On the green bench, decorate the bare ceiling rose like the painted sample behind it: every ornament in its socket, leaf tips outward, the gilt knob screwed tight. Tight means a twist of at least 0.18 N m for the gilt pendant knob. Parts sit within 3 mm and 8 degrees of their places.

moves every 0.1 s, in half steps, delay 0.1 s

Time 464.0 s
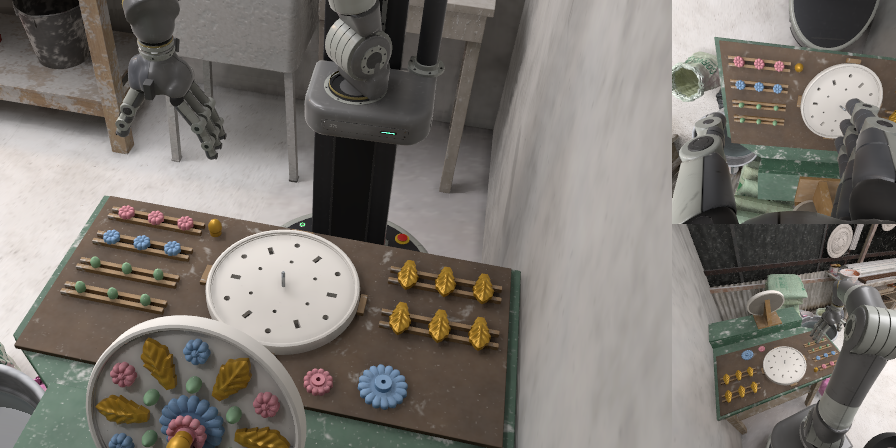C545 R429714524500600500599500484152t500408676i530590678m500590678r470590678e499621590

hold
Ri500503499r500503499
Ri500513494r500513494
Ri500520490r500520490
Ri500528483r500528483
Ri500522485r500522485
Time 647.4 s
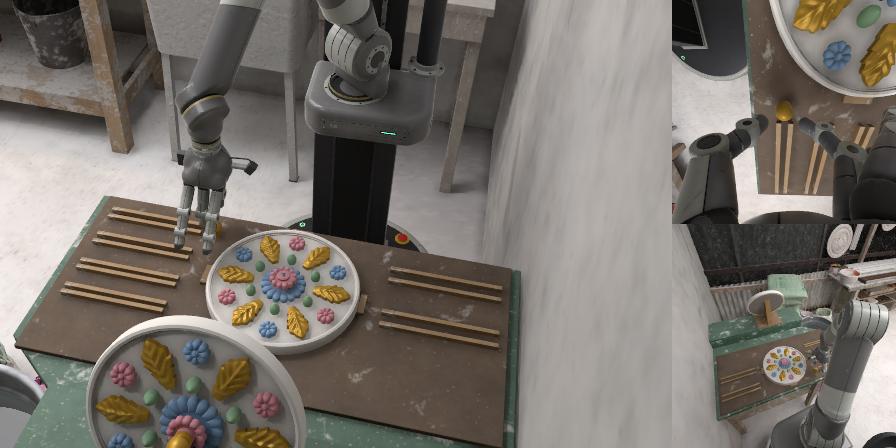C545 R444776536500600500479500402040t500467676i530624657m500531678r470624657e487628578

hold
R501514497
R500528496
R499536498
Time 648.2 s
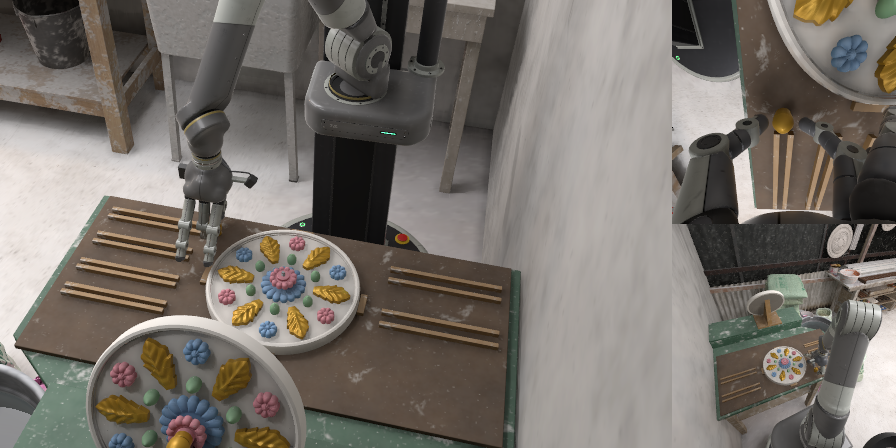C545 R444786536500600500479500402040t500467676i530624657m500531678r470624657e482633572

hold
hold
Rt500504500m500496500
Rt500505500m500495500
Rt500505500m500495500
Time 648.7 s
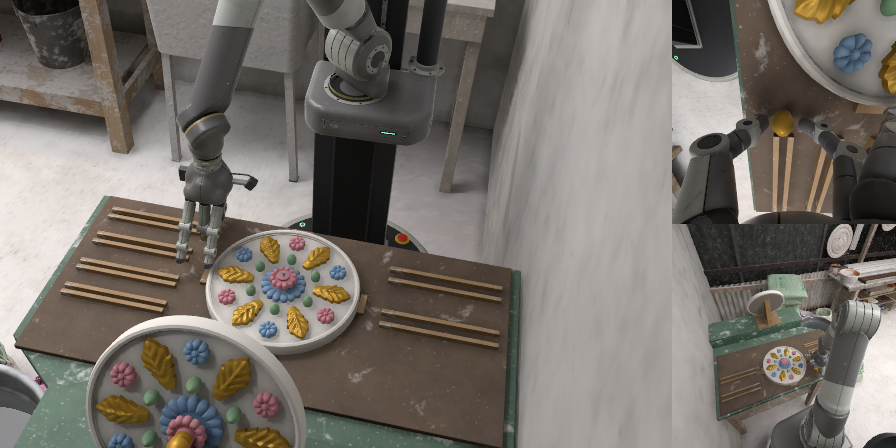C545 R444786536500600500479500402034t500470676i530624657m500527678r470624657e481633572

Rt500505500m500495500
Rt500505500m500495500
Rt500505500m500495500
Rt500501500m500499500
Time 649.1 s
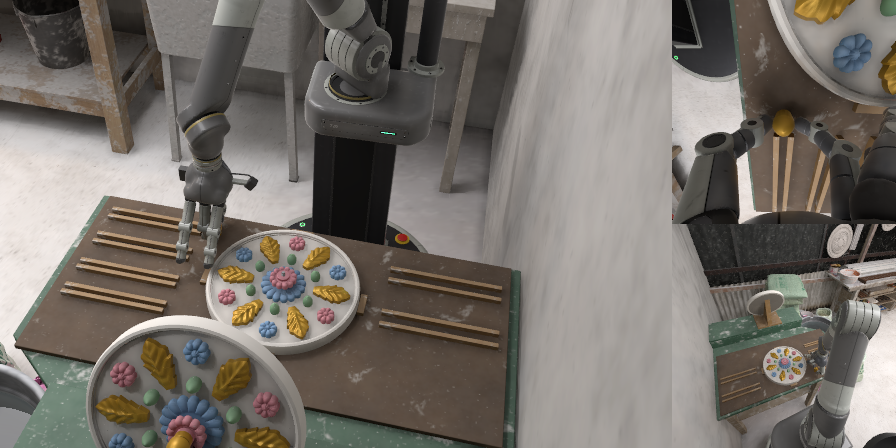C545 R444786536500600500479500402026t500474676i530624657m500523679r470624657e481633572

Rt500503499i500499501m500494498r500499501
Rt500507498i500493505m500489496r500494505
Rt500510496i500493506m500485494r500493506
Ri500492506r500492506
Rt500510497i500492506m500485495r500492506
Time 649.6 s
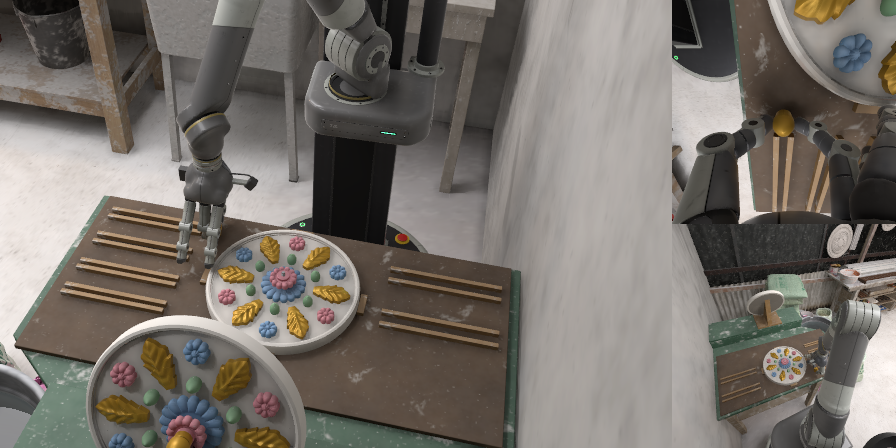C545 R444786536500600500479500402024t500475676i530619662m500522678r470619662e481633572

R500498500i500492506r500492506
R500488500i500492505r500492505
R502470499502498499500i500492505r500492505
R504438498502494499500i500492505r500492505
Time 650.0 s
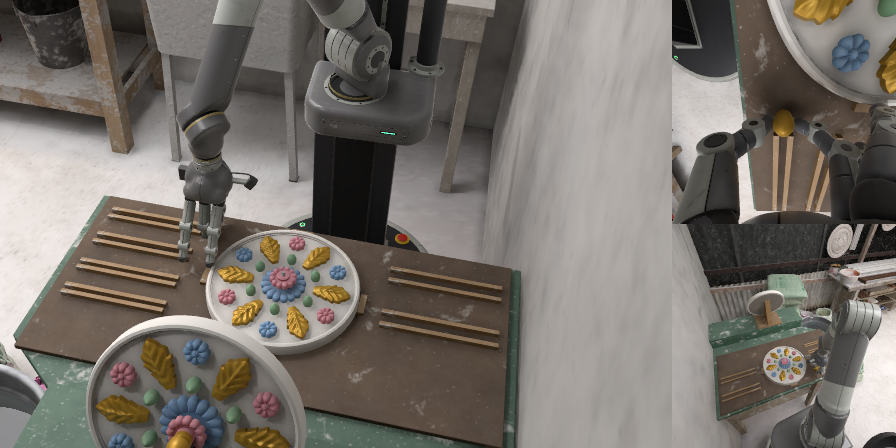C545 R444784536500600500479500402024t500475676i530610668m500522678r470609668e483631574

R508416493500486500500i500492505r500492505
R518428483500462500500i500492505r500492504
R528454471502438499500i500492504r500492504
R537478459502420499500
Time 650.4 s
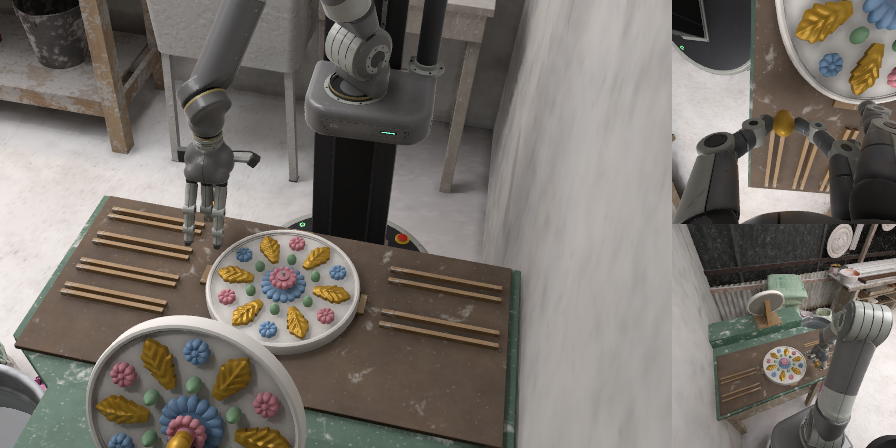C545 R447769533500600500501500400024t500475676i530601674m500522678r470600674e492625581

R544494456500406500500
R548500454500400500500i500497501r500498501
R547500452500402500500
R547500452500402500500
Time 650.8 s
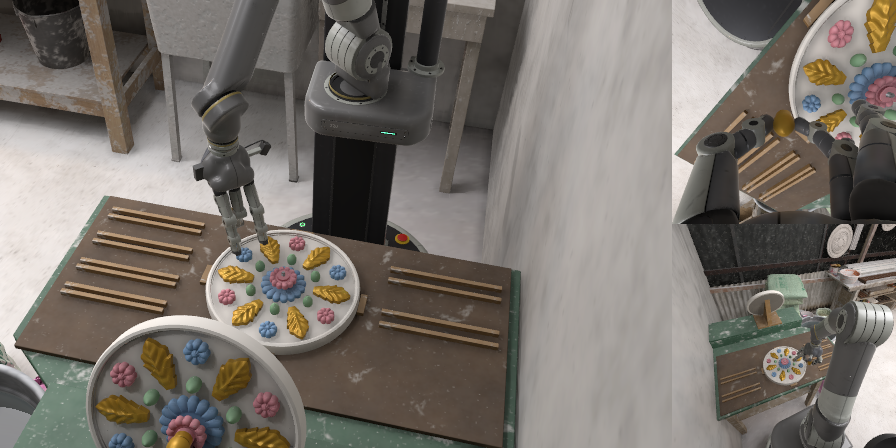C545 R457767523500600500567500426023t500475676i530596676m500522678r470596676e492626580

R548500454499400498500
R548500454499400498500e482508492
R545500453499402498500
R545500453499402498500
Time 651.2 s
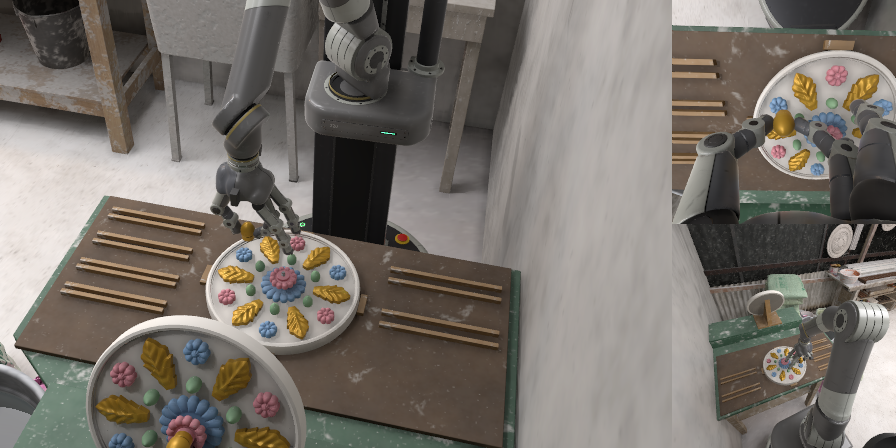C545 R469767511500600500600500505023t500475676i530595676m500522678r470595676e489628577

R548500454498402501500
R548500454498402501500
R546500455499404498500
R540500460499414498500
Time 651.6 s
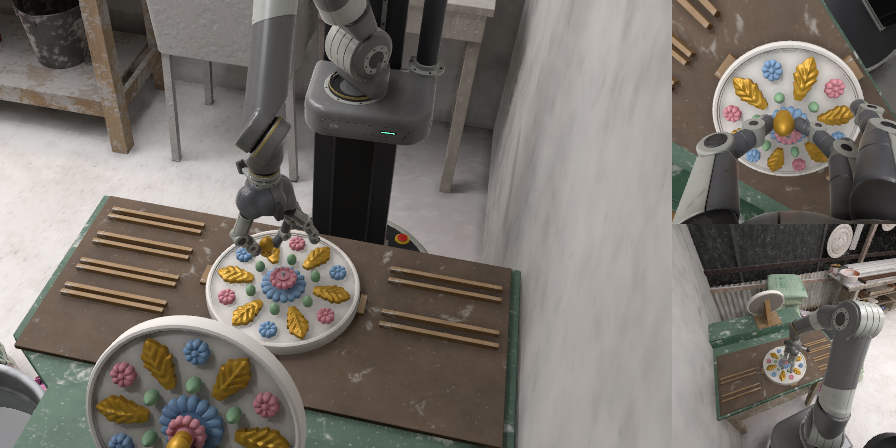C545 R478767502500600500575500566023t500475676i530595676m500522678r470595676e485631573

R532500467497430499500
R523498479498454501500
R512500489500478500500
R504500495
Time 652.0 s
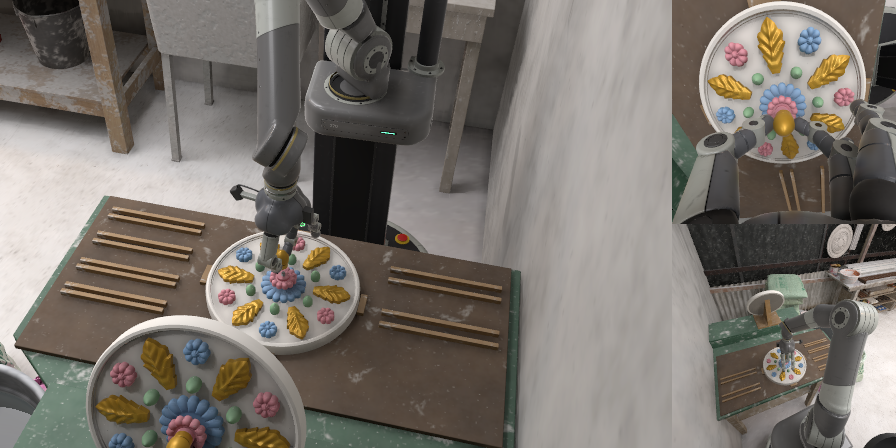C545 R484767495500600500537500593023t500475676i530595676m500522678r470595676e483633570

R500500500500498500500
hold
hold
R499506498
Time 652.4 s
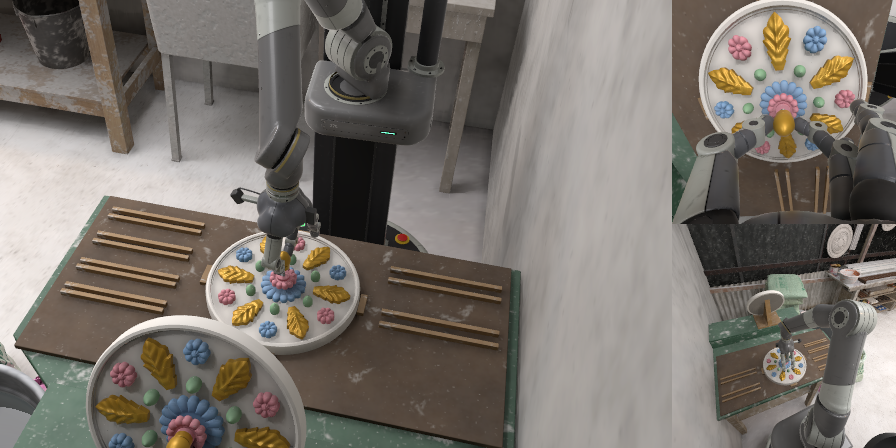C545 R484767495500600500535500594023t500475676i530595676m500522678r470595676e483633570

R499512498
R500518500
R500518500
R500514500
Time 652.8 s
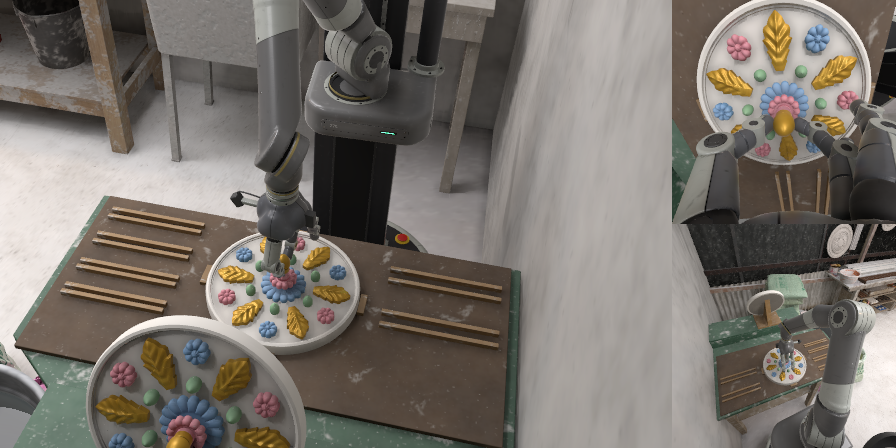C545 R484771495500600500535500594023t500475676i530595676m500522678r470595676e481635568

R500510500
R500506500
R500502500
hold
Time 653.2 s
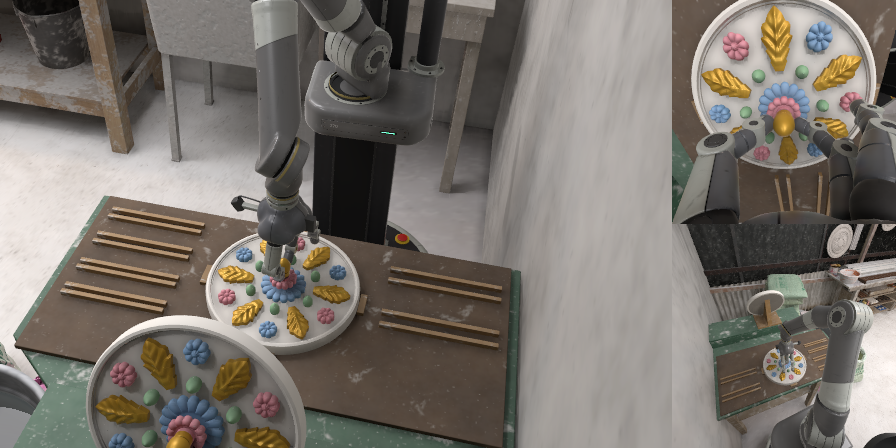C545 R484772495500600500535500594023t500475676i530595676m500522678r470595676e481635567

hold
R500502500500512500500
R500502500500532500500
R500502500500562500500
R500502500500588500500
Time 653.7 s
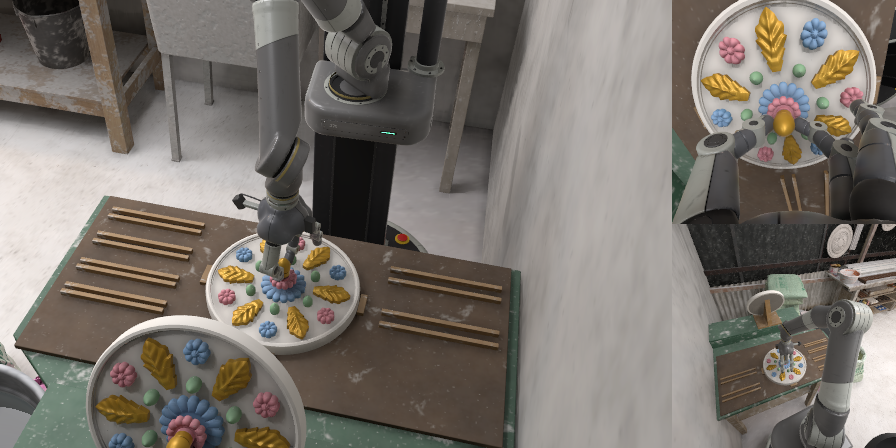C545 R484772495500600500551500586023t500475676i530595676m500522678r470595676e483635566

R500502500500602500500
R500502500500606500500
R500502500500606500500
R500502500500606500500
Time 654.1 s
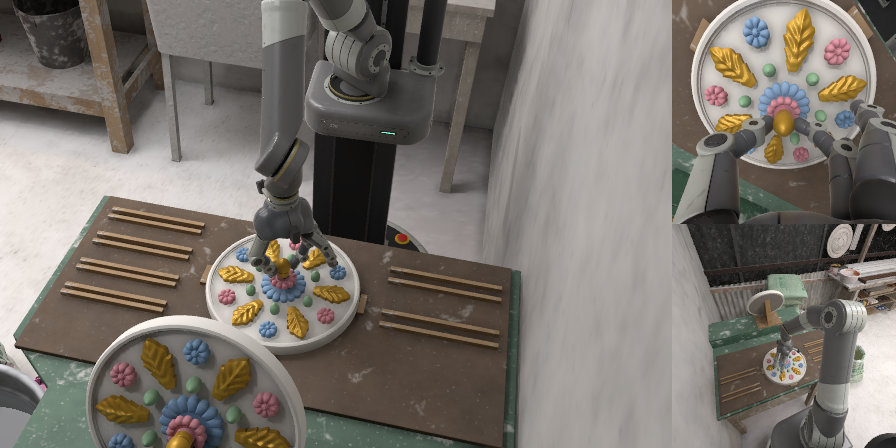C545 R484772495500600500597500525023t500475676i530595676m500522678r470595676e490633564

R500502500500608500500
R500502500500606500500
R500502500500606500500
R500502500500606500500
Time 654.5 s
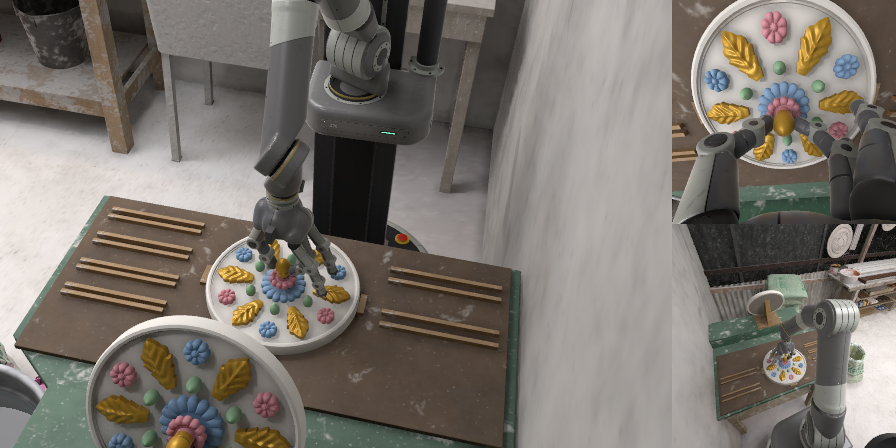C545 R484772494500600500584500446023t500475676i530595676m500522678r470595676e496632562

R500502500500606500500
R500500500500606500500
R500500500500606500500
R500502500500606500500
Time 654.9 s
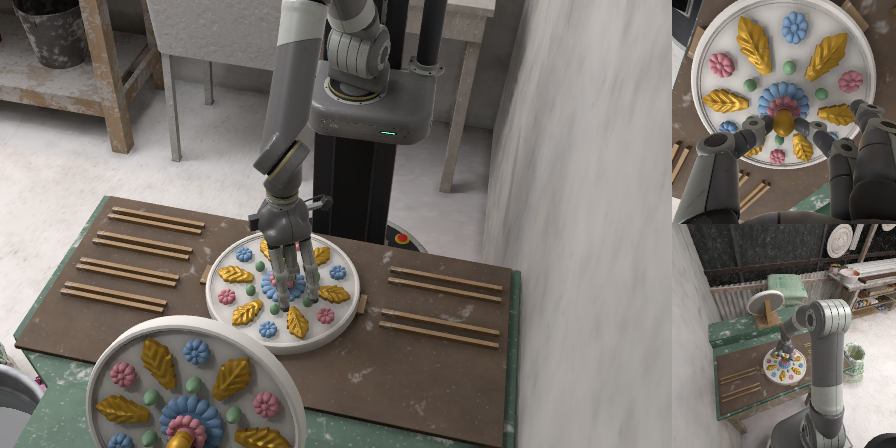C545 R484772495500600500517500402023t500475676i530595676m500522678r470595676e502631560

R500500500500606500500
R500500500500606500500
R500502500500604500500
R502500499500604500500
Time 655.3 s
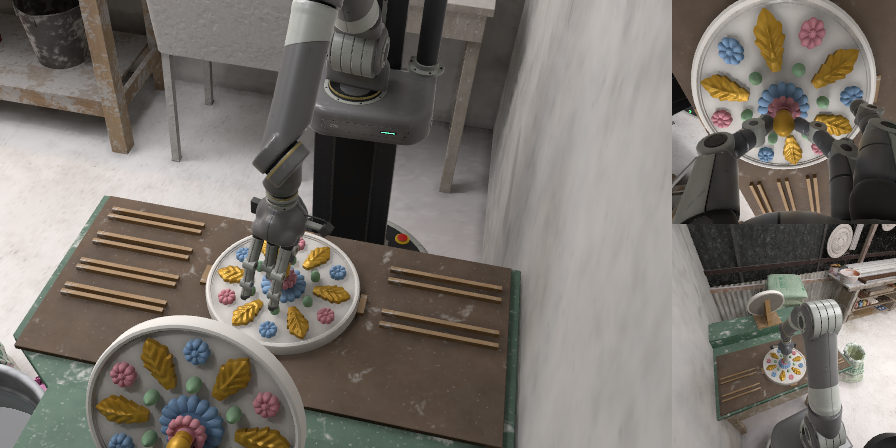C545 R484772495500600500439500421023t500475676i530595676m500522678r470595676e508631558

R502500499500604500500
R500500500500604500500
R500500500500604500500
R502500499500606500500
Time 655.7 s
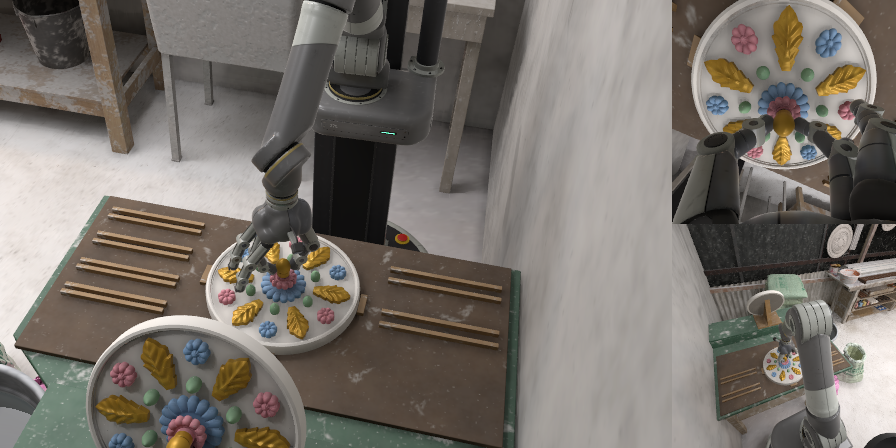C545 R484772495500600500400500500024t500475676i530595676m500522678r470595676e515632556

R502500499500606500500
R502500499500604500500
R502500499500604500500
R500500500500604500500
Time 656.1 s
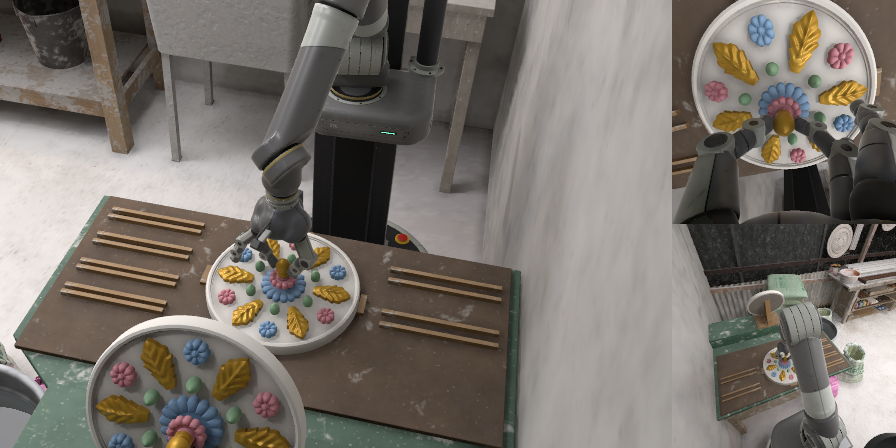C545 R484772495500600500432500574024t500475676i530595676m500522678r470595676e522633554

R500500500500606500500
R502500499500604500500e532510487
R502500499500604500500
R500500500500604500500
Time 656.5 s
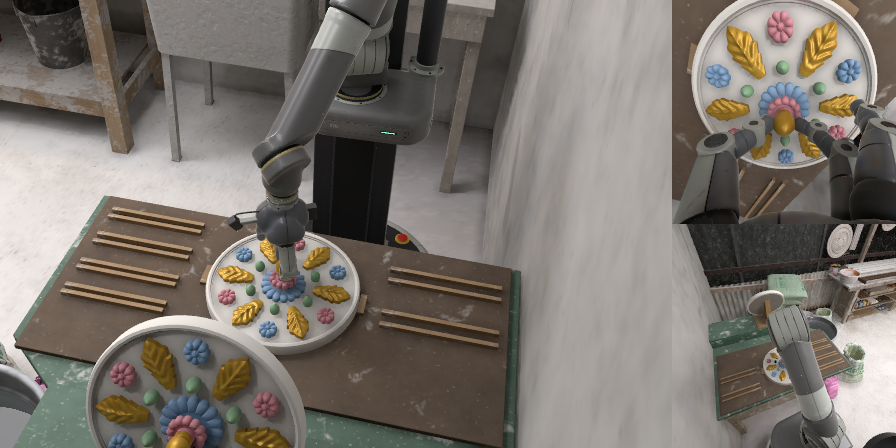C545 R484772495500600500498500600024t500475676i530595676m500522678r470595676e530635551

R500500500500602500500
R500500500502596499500
R500500500502570499500
R500500500501540502500e536520487
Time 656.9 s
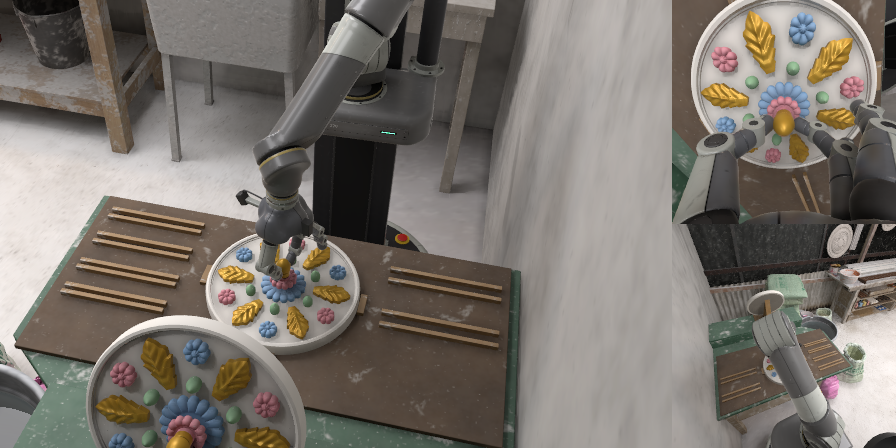C545 R484772495501600500567500574023t500475676i530595676m500522678r470595676e538639547

R500500500501518502500
hold
R500500500
hold
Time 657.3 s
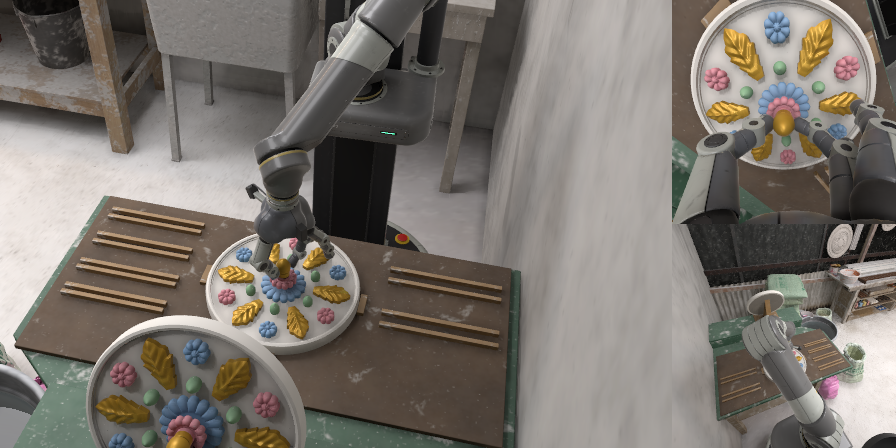C545 R484772495500600500576500565023t500475676i530595676m500522678r470595676e541641546

Rt500507498m500489497
Rt500503499m500496499e506504499
R500500500500498500500t500499500m500501500
Rt500498500m500502500e507504496
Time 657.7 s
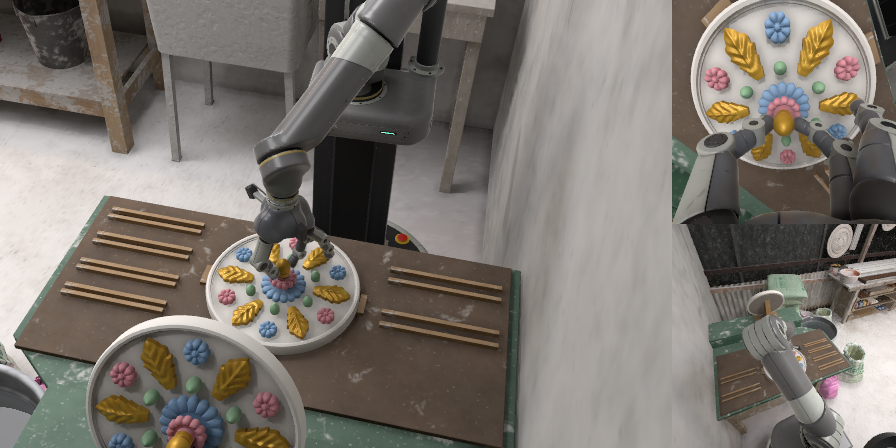C545 R484772495500600500575500566025t500474676i530595676m500523678r470595676e542642546

R500500500500498500500t500497500m500503500
R500500500500488500500t500496500m500504500e505502497
R500500500500472500500t500496500
R500500500500444500500i500512494r500512494
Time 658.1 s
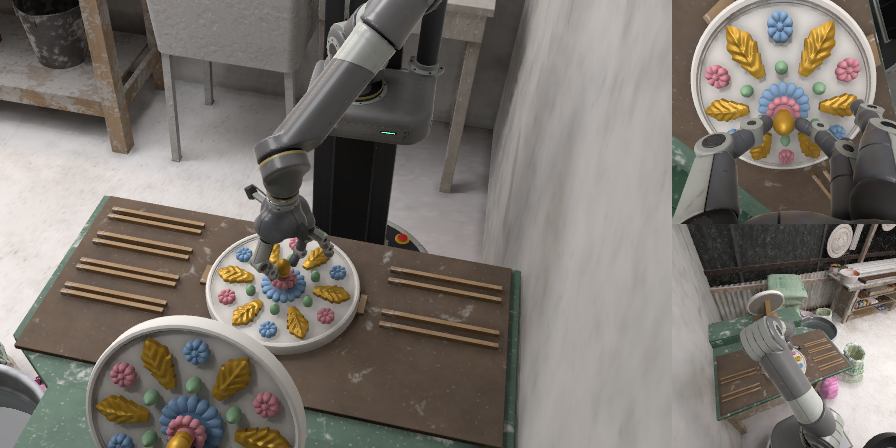C545 R484772495500600500570500571032t500471676i530595676m500526678r470595676e543642546

R499500503499416498500t500499500i500517491r500519489
R498500501499402498500i500517490m500501500r500519489e446472522
R500500500498398501500i500516489r500516489
R500498500498396501500i500513490r500512491
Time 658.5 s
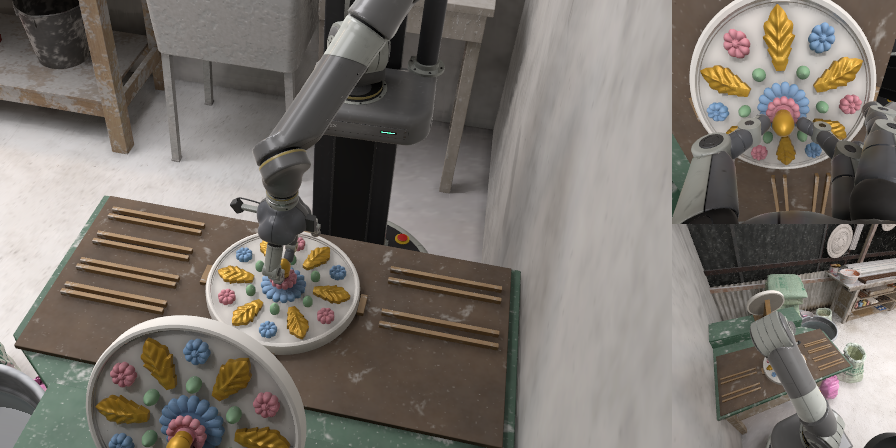C545 R484772495500600500501500600035t500469676i530613666m500528678r470616664e532636550

R501498502500396500500i500510492r500508493
R498500501500396500500i500506495
R499500498500396500500
R500500500500396500500i500502499
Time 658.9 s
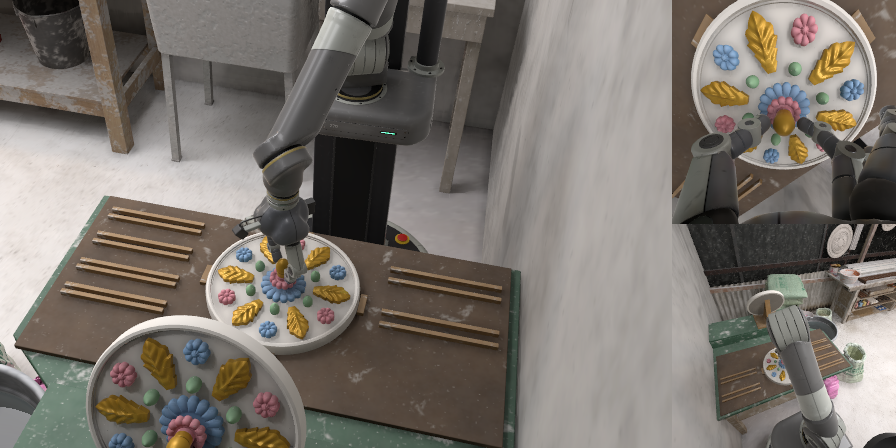C545 R484772495500600500435500576036t500469676i530623658m500528678r470623658e524634553

R500500500500396500500r500501499
R498500501502396499500
R500500500502396499500
R500498500499396498500
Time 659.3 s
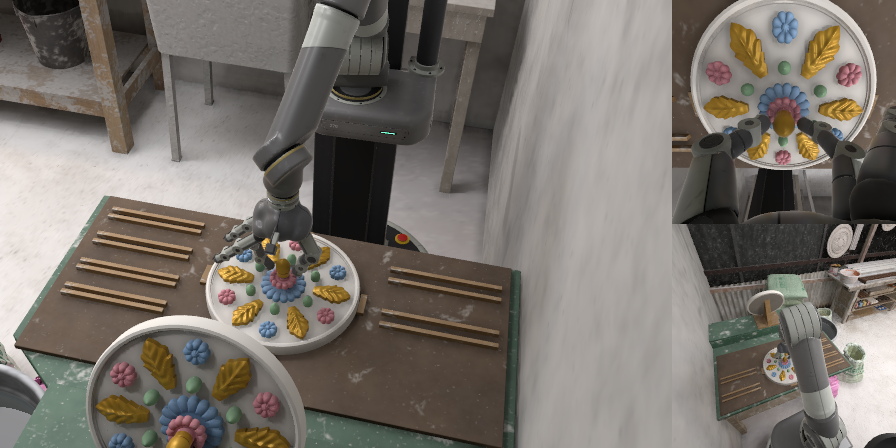C545 R484772495500600500400500504036t500469676i530625657m500528678r470625657e517632555

R500498500499396498500
R500500500500396500500
R500500500500396500500
R500500500500396500500
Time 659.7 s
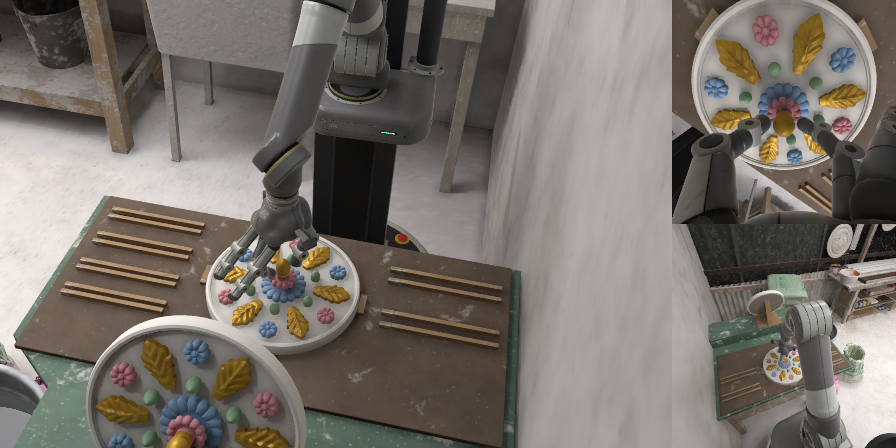C545 R484772495500600500429500430036t500469676i530625657m500528678r470625657e510631558

R498500501500396500500
R500500500500396500500
R500500500500396500500
R500500500502396499500
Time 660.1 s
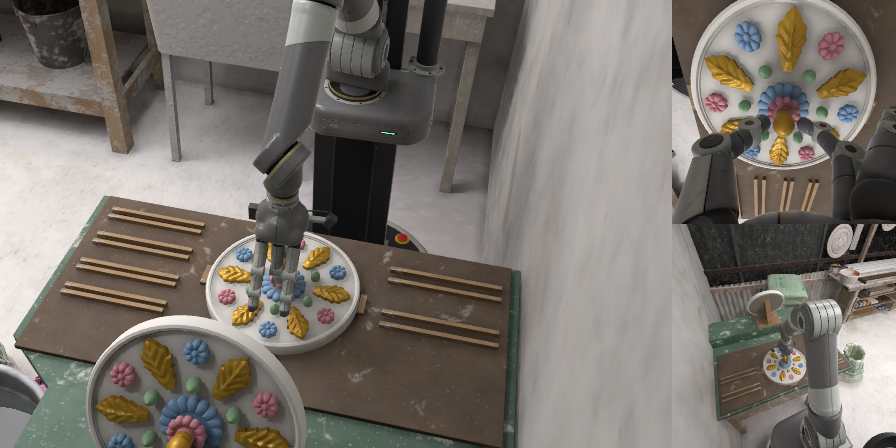C545 R484772495500600500503500400036t500469676i530625657m500528678r470625657e504631560

R500500500502396499500
R500500500500396500500
R500500500500396500500
R500500500500396500500
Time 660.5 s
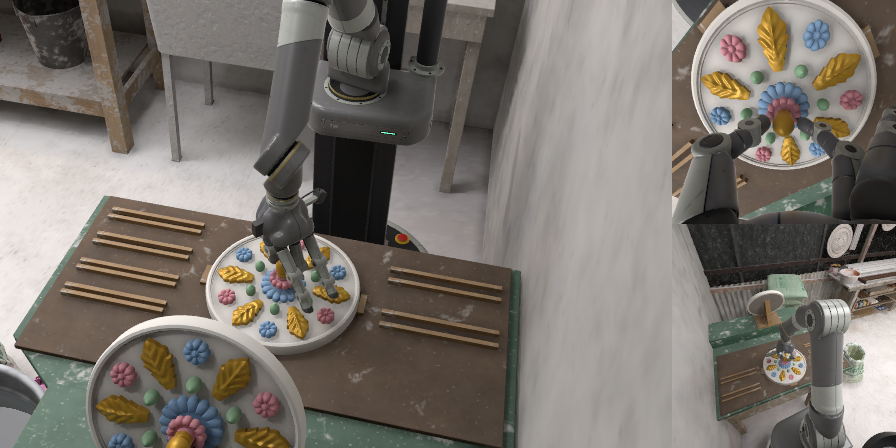C545 R484772495500600500576500435036t500469676i530625657m500528678r470625657e498632562

R500500500500396500500
R500500500500396500500
R500500500500396500500
R500500500500396500500
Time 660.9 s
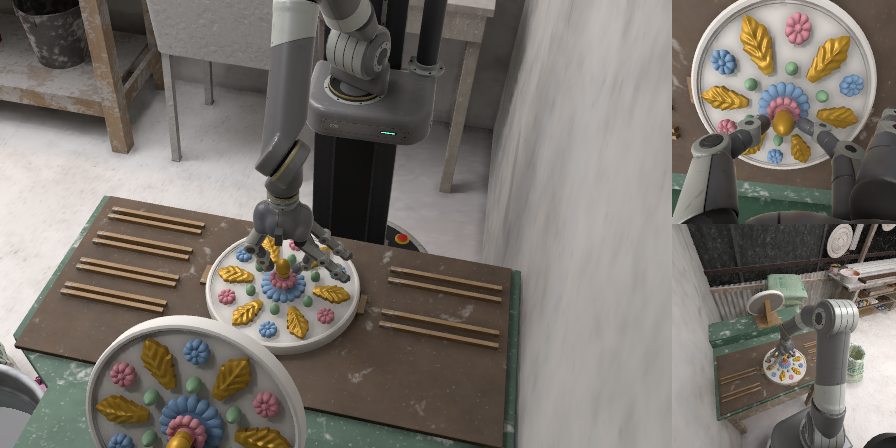C545 R484772495500600500599500511036t500469676i530625657m500528678r470625657e492633564

R501500502500398500500
R501500502502398499500
R500500500502402499500
R499500498499428498500
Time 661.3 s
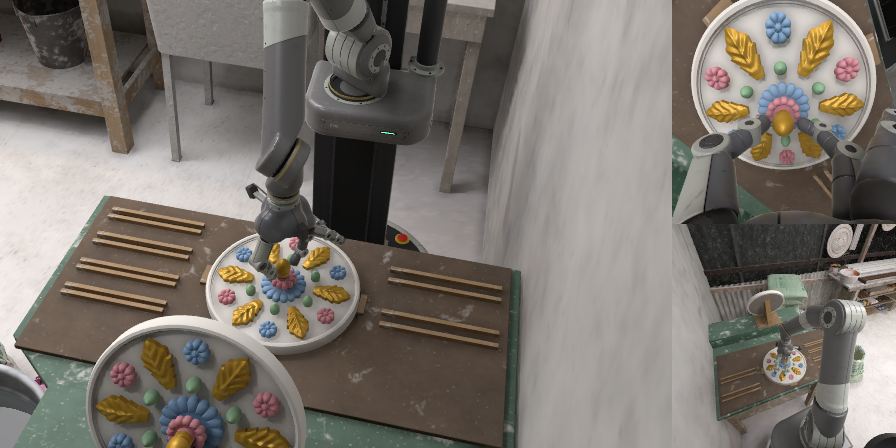C545 R484772495500600500561500580036t500469676i530625657m500528678r470625657e485634566

R500500500499458498500
R501500502500480500500
R500500500
hold
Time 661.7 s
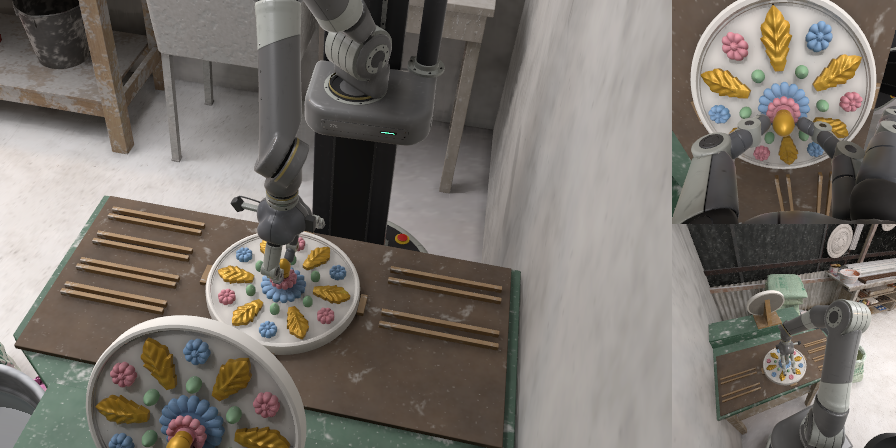C545 R484772495500600500534500594036t500469676i530625657m500528678r470625657e483635566

R500500500
Rt500504500m500496500
Rt500506500m500494500
hold
Rt500505500m500494500
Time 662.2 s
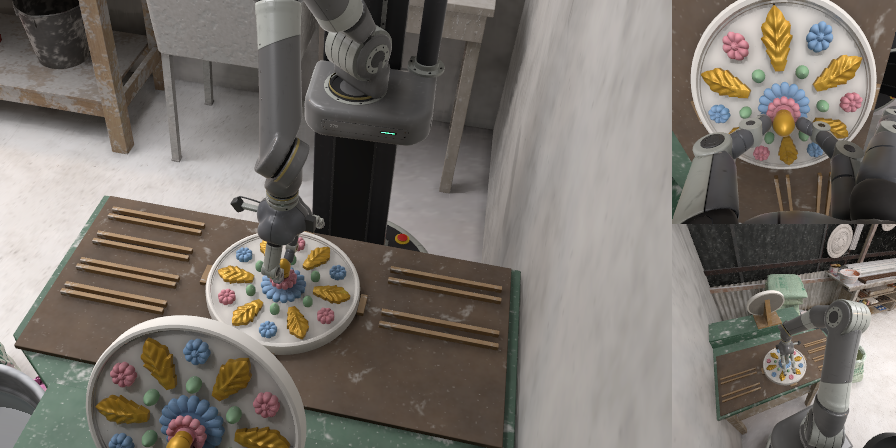C545 R484772495500600500535500594028t500473676i530625657m500525678r470625657e483635566

Rt500501499m500498499
Rt500504498i500499501m500493497r500498502
Rt500508497i500495504m500488495r500493506
Rt500510497i500491507m500485495r500493506
Ri500492507r500492506
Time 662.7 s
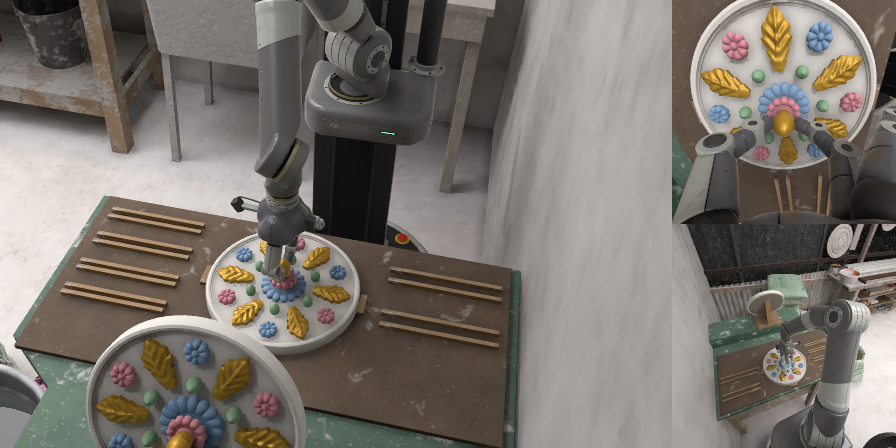C545 R484772495500600500535500594024t500475676i530621660m500522678r470621660e483635566

Ri500492506r500492506
R500498500500502500500i500492506r500492506
R500498500500512500500i500492505r500492505
R500500500500528500500i500492505r500492505
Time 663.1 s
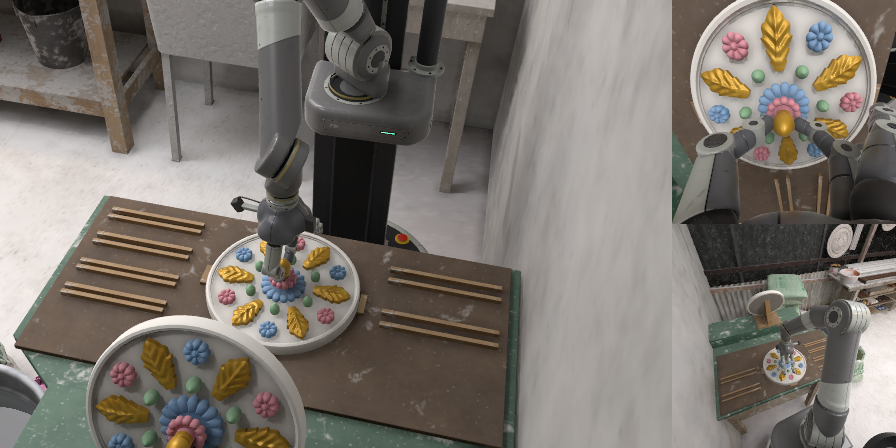C545 R484772495500600500539500592024t500475676i530610669m500522678r470610668e484635566

R500500500500558500500i500492505r500492505
R500498500500586500500i500492504r500492505
R500500500500600500500r500492505
R500500500500604500500
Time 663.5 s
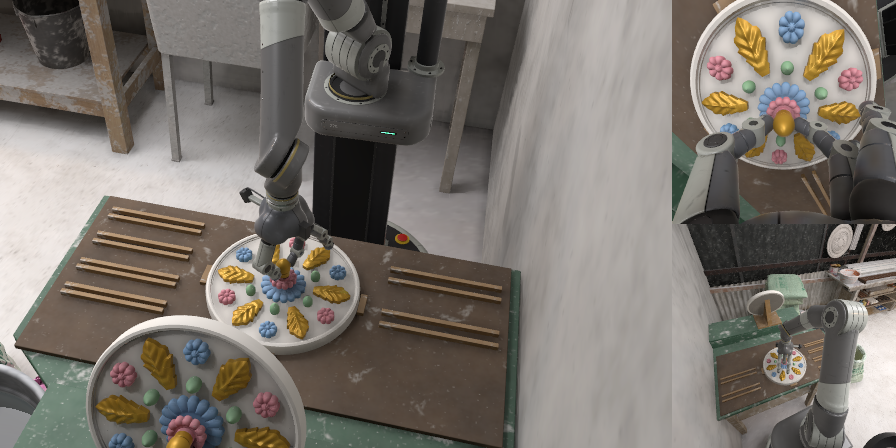C545 R484772495500600500578500562024t500475676i530601674m500522678r470602673e488633565

R500498500501604502500i500495502r500497501
R500500500501604502500
R500500500500604500500
R500498500500604500500i500498501r500497501
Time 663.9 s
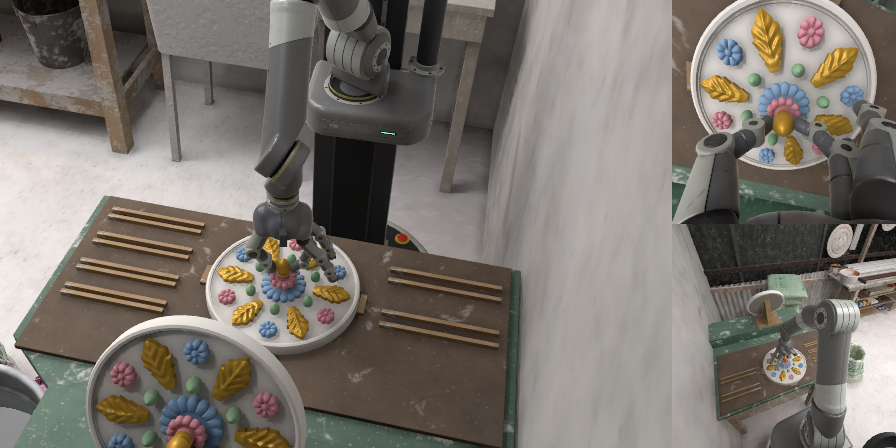C545 R484772495500600500597500476024t500475676i530596676m500522678r470597675e495632562

R500498500500606500500
R500500500500604500500
R500500500500604500500
R500500500500606500500
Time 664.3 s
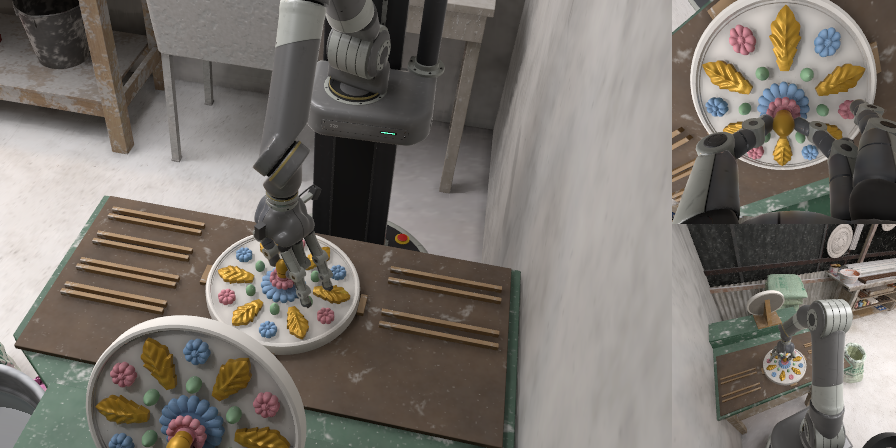C545 R484772494500600500548500412024t500475676i530595676m500522678r470595676e501632560

R500500500500604500500
R501500502500604500500
R501500502500604500500
R500500500500604500500
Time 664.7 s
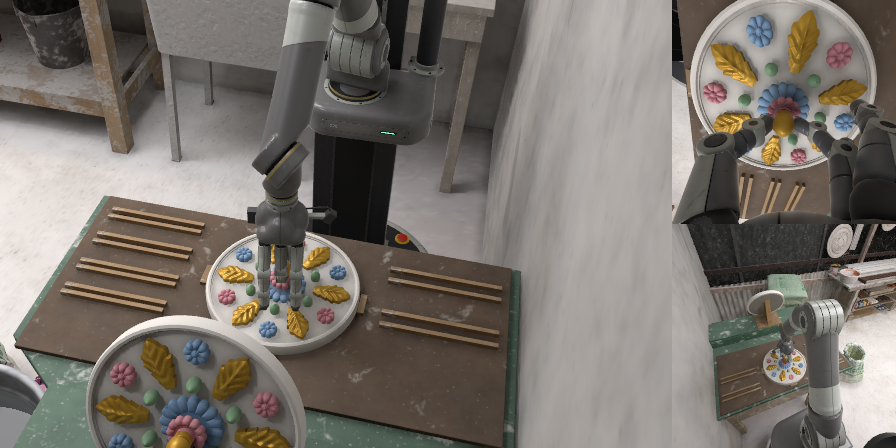C545 R484772495500600500478500402024t500475676i530595676m500522678r470595676e507631559

R500500500500604500500
R501500502500604500500
R501500502500606500500
R502500499502606499500
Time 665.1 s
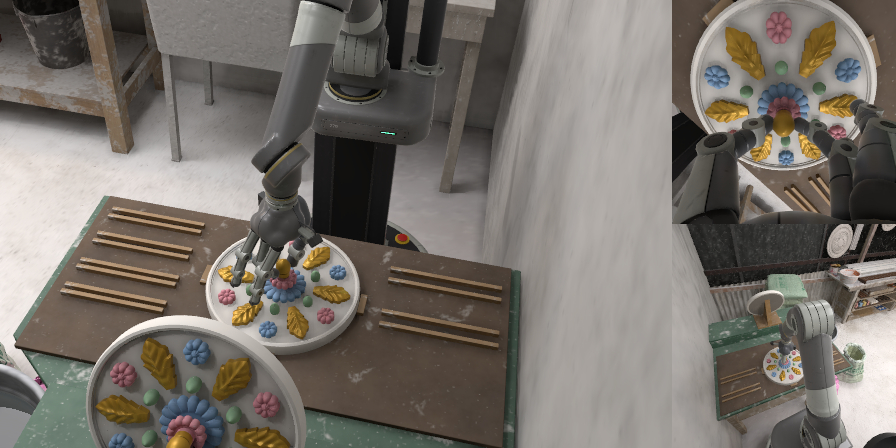C545 R484773495500600500414500450024t500475676i530595676m500522678r470595676e513632557

R502500499502604499500
R502500499500604500500
R502500499501604502500
R502500499501604502500
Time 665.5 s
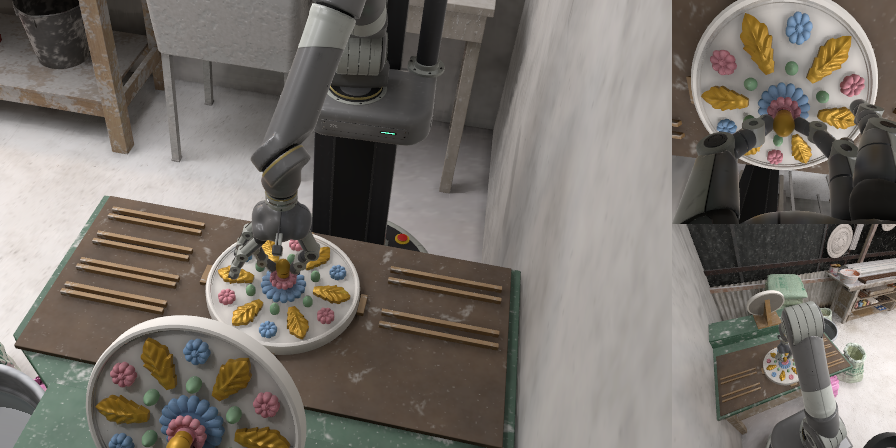C545 R484773495500600500408500539024t500475676i530595676m500522678r470595676e520633554

R502500499500604500500
R500500500500604500500
R500500500500604500500
R502500499500604500500
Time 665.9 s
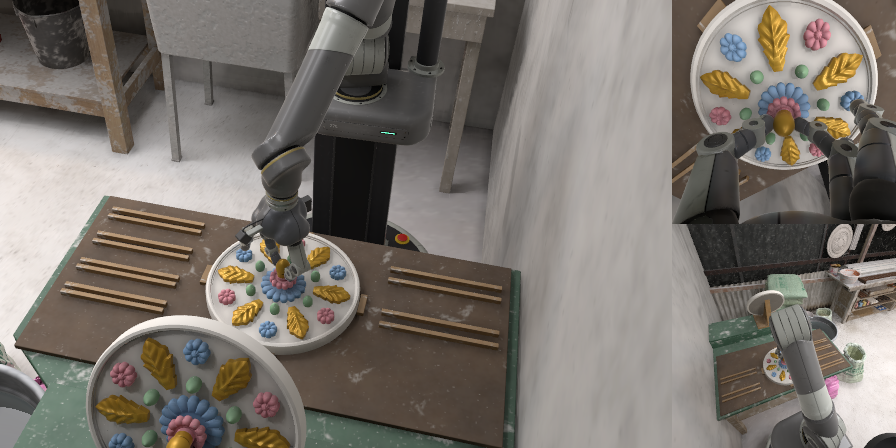C545 R484773495500600500456500590024t500475676i530595676m500522678r470595676e528635551

R502500499500604500500
R500500500501604502500
R500500500501604502500
R500500500500598500500e538520486
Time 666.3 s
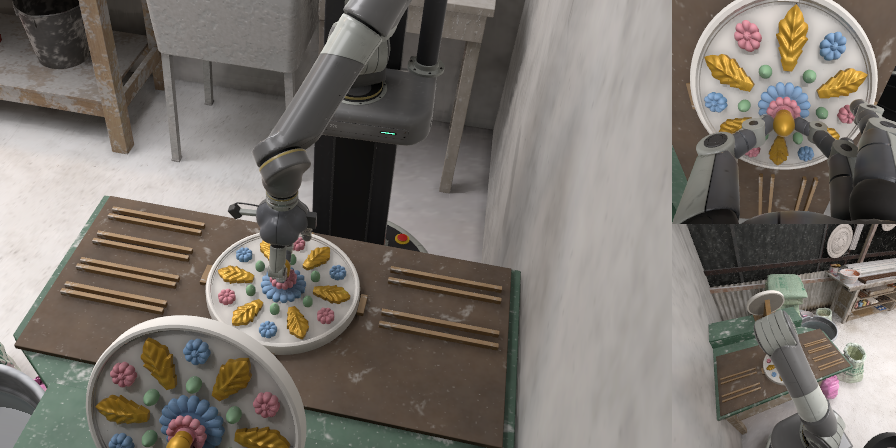C545 R484773495500600500536500593024t500475676i530595676m500522678r470595676e538640547

R500500500500572500500
R500500500500544500500e528516489
R500500500500520500500
hold
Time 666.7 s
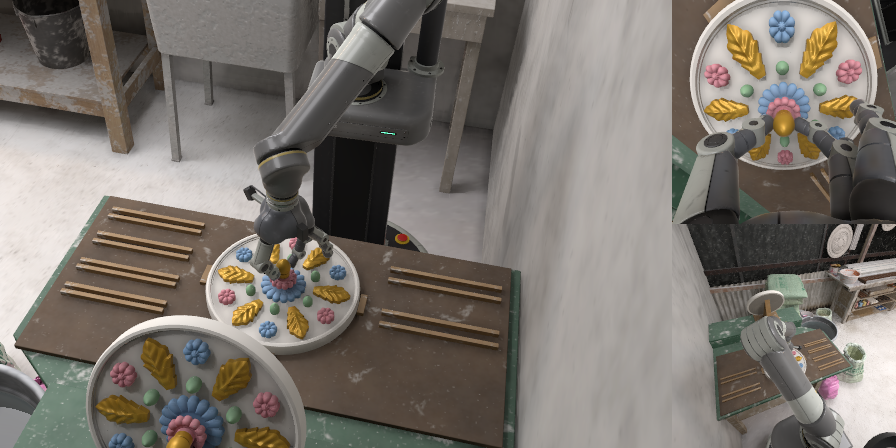C545 R484773495500600500576500565024t500475676i530595676m500522678r470595676e544643545

hold
Rt500505498m500492497
R500500500500496500500t500501500m500499500
Rt500499500m500501500
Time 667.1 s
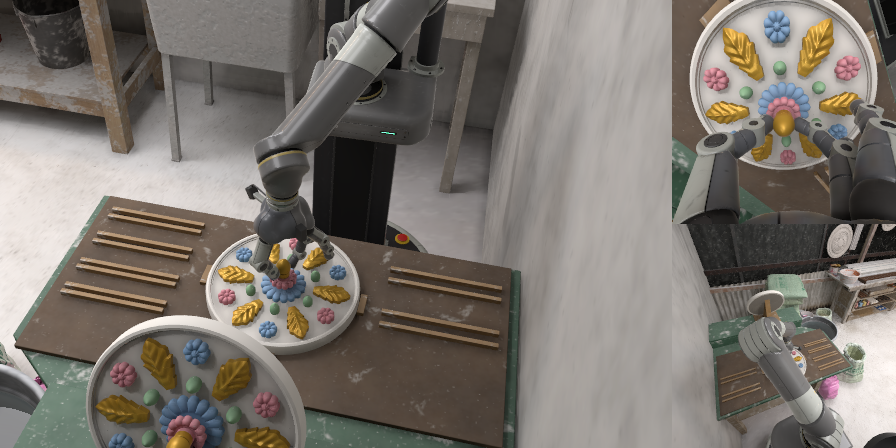C545 R484773495500600500576500565024t500475676i530595676m500522678r470595676e544643545

R500500500500498500500t500497500m500502500
R502500499500488500500t500496500m500503500
R500500500500472500500t500496500m500504500
R498500501500442500500i500505497r500505497
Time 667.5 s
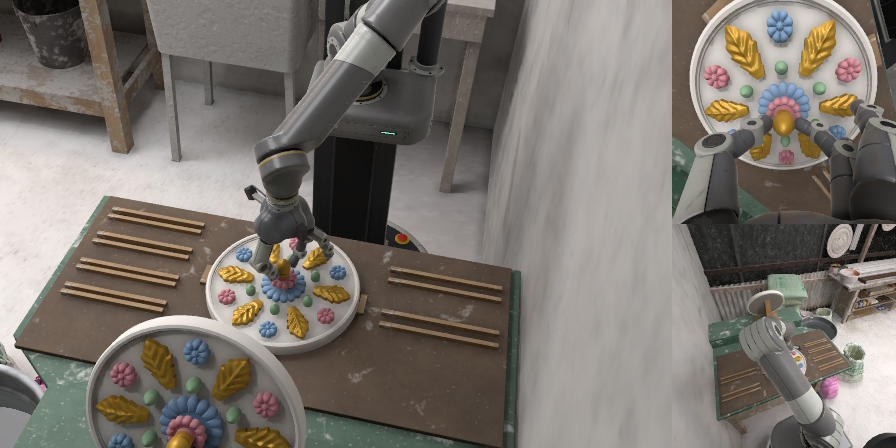C545 R484773495500600500570500571030t500472676i530595676m500525678r470595676e542642546

R498500501500412500500i500516491r500516491
R500498500500398500500i500520488r500520488
R500498500500396500500i500518489r500519488
R500500500500396500500i500512492r500512492
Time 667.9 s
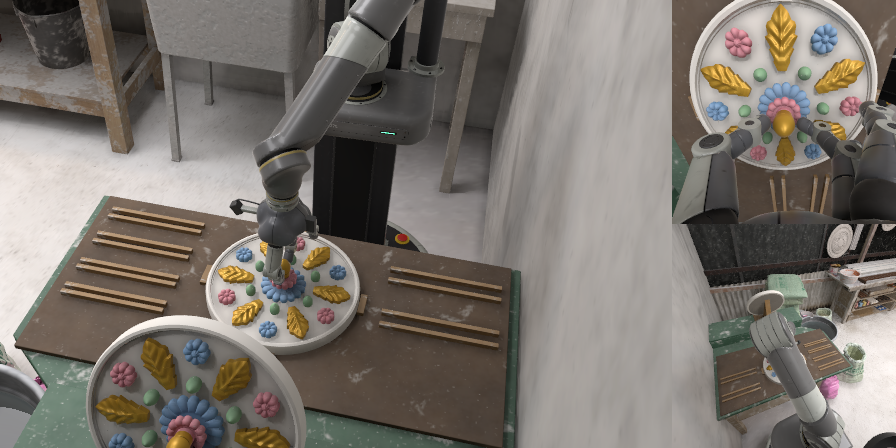C545 R484773495500600500499500600035t500469676i530613665m500528678r470613665e533637549

R500500500499396498500i500509493r500509494
R500498500499396498500i500507494r500507495
R499498503500396500500i500505496
R500500500500396500500r500502498
